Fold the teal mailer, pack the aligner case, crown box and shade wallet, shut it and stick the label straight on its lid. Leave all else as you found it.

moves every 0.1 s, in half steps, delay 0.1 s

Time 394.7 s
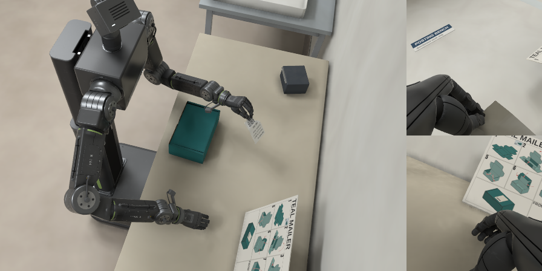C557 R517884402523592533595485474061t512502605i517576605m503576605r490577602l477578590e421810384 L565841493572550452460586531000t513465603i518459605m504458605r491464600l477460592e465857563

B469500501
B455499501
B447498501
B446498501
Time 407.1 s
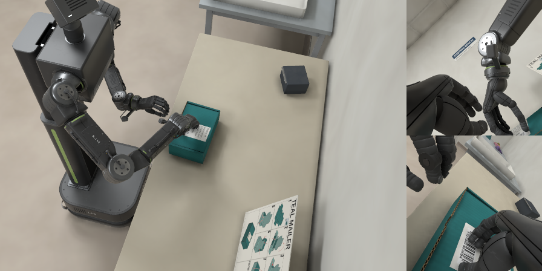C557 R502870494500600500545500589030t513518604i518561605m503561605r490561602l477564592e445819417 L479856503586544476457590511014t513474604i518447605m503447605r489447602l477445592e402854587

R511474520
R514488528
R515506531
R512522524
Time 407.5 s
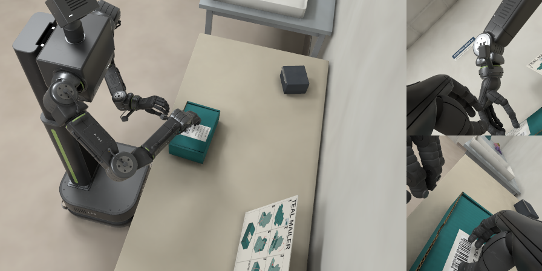C557 R504867497500600500545500589030t513518604i518561605m503561605r490561602l477564592e448817418 L479856503586544476457590511014t513474604i518447605m503447605r489447602l477445592e402853587

R506530515
R501524504
R498512502
R498494500
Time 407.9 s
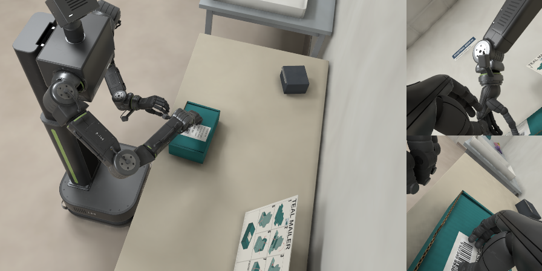C557 R505870500500600500545500589030t513518604i518561605m503560605r490561602l477564592e449819422 L478856504586544476457590511014t513474604i518447605m503447605r489447602l477445592e402853587

R496476497
R493440483t500499500m500501501
R487412468
R487424468
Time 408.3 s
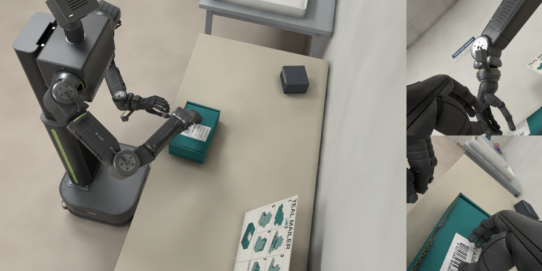C557 R505865498500600500545500589031t513518604i518561605m503561605r490561602l477564592e449818421 L479856504586544476457590511014t513474604i518447605m503447605r489447602l477445592e402853587

R491454478
hold
hold
hold
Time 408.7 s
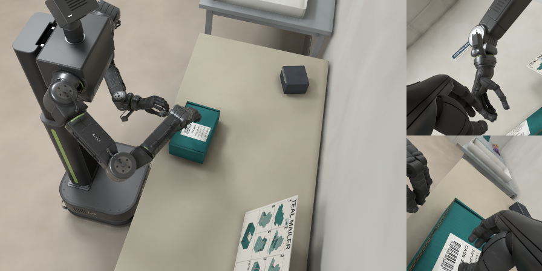C557 R504857495500600500545500589031t513517604i518561605m503562606r490561602l477564592e448814416 L479856503586544476457590511014t513474604i518447605m503447605r489447602l477445592e402853587

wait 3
R498498500 L496498501
L494498501
hold
hold
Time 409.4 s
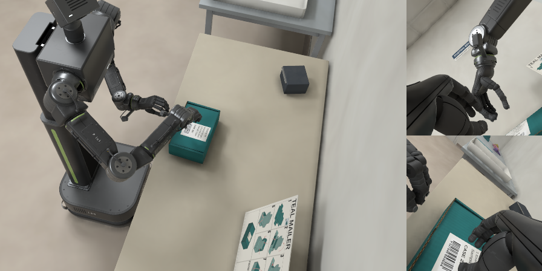C557 R504857495500600500545500589031t513517604i518561605m503562606r490561602l477564592e448813416 L478856504586544476457590511014t513474604i518447605m503447605r489447602l477445592e402853587

hold
R498500500
hold
R483490491503502496500t500495500i500505500m500505500r500506500l500505500 L514494512502506502500t500506500i500495500m500495500r500494500l500494500
R458474473505504493500t500489500i500511500m500511500r500511500l500511500 L541484533501516504500t500511500i500489500m500489500r500491500l500490500
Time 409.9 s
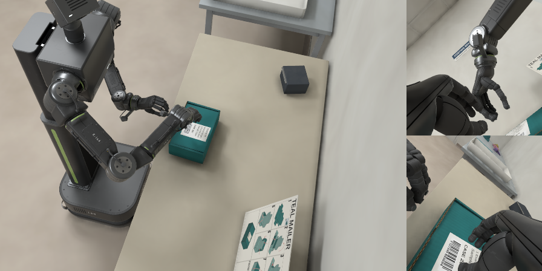C557 R504857494500600500545500589032t513517604i518561605m503562606r490562602l477564592e448813416 L478856503586544476457590511014t513474604i518447605m503447605r489447602l477445592e401853587

R432458457508508487500t500484500i500516500m500515499r500516500l500512499 L569474551501526506500t500516500i500484500m500486500r500486500l499485500
R417450448509514483500t500485500i500515500m500515499r500515500l500511498 L583468562501532506500t500518500i500482500m500484500r500484500l500483499
R426456456506514485500 L592464557499536506500t500518500i500482500m500482500r501485501l500484497
R450470472 L598460546497536506500t500513500r500486500l500489497
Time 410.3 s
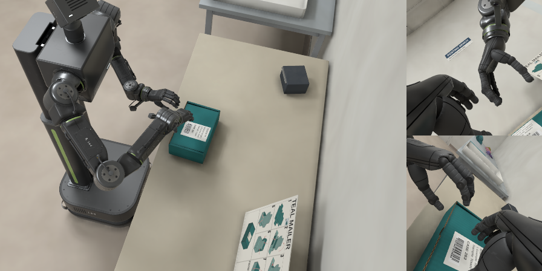C557 R494851488508600504550492586065t512501605i518579606m503578605r490579603l477578590e439812407 L489852511580548464456588518050t513492605i518429606m503430606r489430603l477426592e408851596

Rm500501500l500502499 L601458526493536503500
Rl500502499 L603458502492534501500r500495499
L584466491490528498500
L552478490
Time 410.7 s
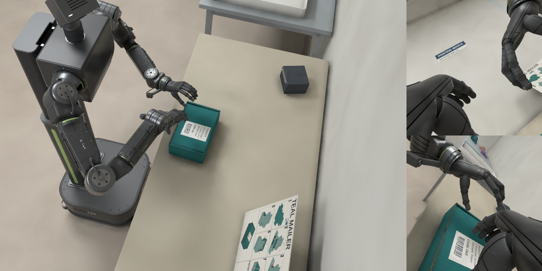C557 R490848485510599505552490585070t512498604i518581606m503581605r490581603l477581589e433811402 L505846514571547447459588524070t513502605i518420606m503420605r489419602l477419589e423846606

hold
hold
hold
hold
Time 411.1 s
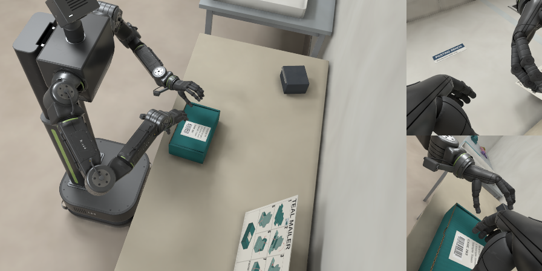C557 R490848485510599505552490585070t512498604i518581606m503581605r490581603l477582589e433811402 L509844513568546443461589524070t513502605i518420606m503420605r490419602l477418589e429846606

hold
hold
hold
hold
R488484464 L510482538
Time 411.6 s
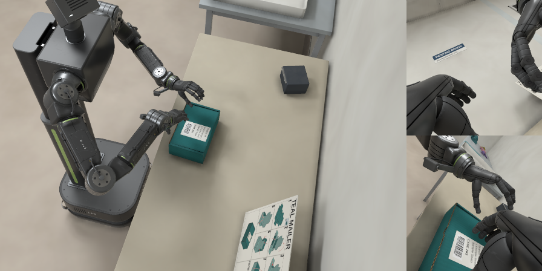C557 R490848485510599505552490585070t512498604i518581606m503581605r490581603l477582589e433811402 L510844512568546443461589524070t513502605i518420606m503420605r490419602l477418589e429846606

R475470425 L521466574
R468458396 L530454604
R461454387 L531448614
R462454383 L532448616
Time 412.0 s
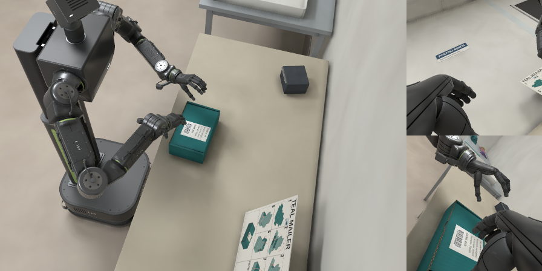C557 R488845476510599505552490585070t512498604i518581606m503581605r490581603l477582589e425806396 L512840522568546443460589524070t513502605i518420606m503420605r490419602l477418589e429841613

R462454381 L531450610
R462454381 L524464581
R465454387 L513480547500500498500
R472466419
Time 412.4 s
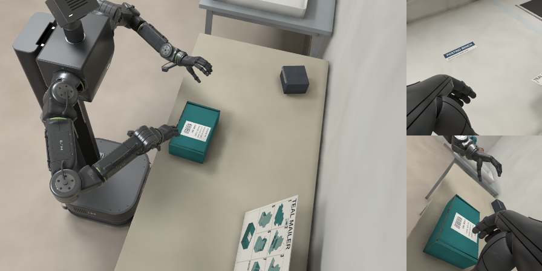C557 R482838457511599505552490585070t512498604i518581606m503581605r490581603l477582589e409796388 L517833539568546443461589524070t513502605i518420606m503420605r490419602l477418589e427831623

hold
R493492483 L500498502
hold
hold
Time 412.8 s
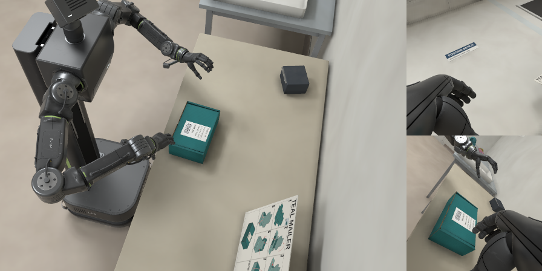C557 R479833447510599505552490585070t512498604i518581606m503581605r490581603l477582589e401791386 L518832541568545443461589524070t513502605i518420606m503420605r490419602l477418589e427829625

hold
hold
hold
hold
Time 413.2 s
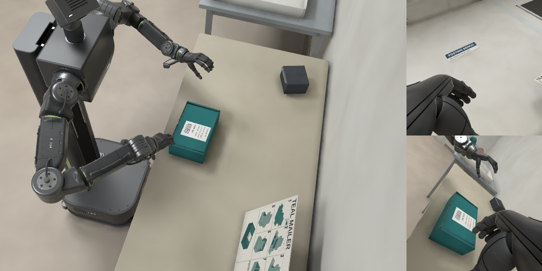C557 R479833447510599505552490585070t512498604i518581606m503581605r490581603l477582589e400791386 L518832541568545443461589524070t513502605i518420606m503420605r490419602l477418589e427830625

hold
hold
hold
hold
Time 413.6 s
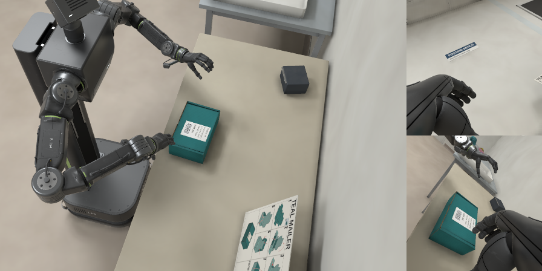C557 R479833447510599505552490585070t512498604i518581606m503581605r490581603l477582589e400791386 L518832541568545443461589524070t513502605i518420606m503420605r490419602l477418589e427830625

done
